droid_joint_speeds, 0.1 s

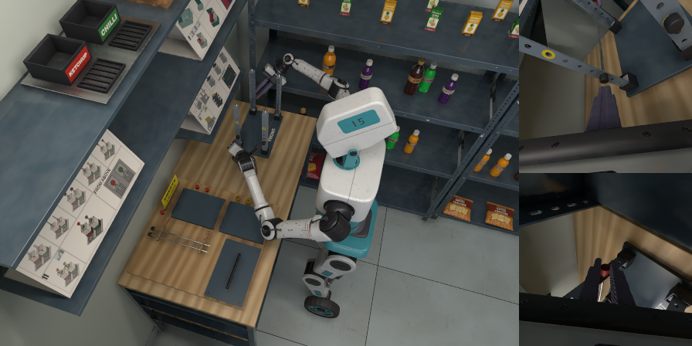R joints 54 63 -39 50 -70 72 53, 601 -511 116, 56 48 -68, -77 -1 -64, 17. L joints 46 -1 -49 78 -139 48 -60, 598 -184 112, 48 -73 -48, -71 -1 -70, 0. Torso joints 393. Base. Camera 95 960 1727, 17 -52 -83, -95 -31 -1

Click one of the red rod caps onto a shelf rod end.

[0.00, 0.00, 0.00, 0.00, 0.00, 0.00, 0.00, 1.00, 0.00, 0.00, 0.00, 0.00, 0.00, 0.00, 0.00, 1.00, 0.000, 0.000, 0.000, 0.00]
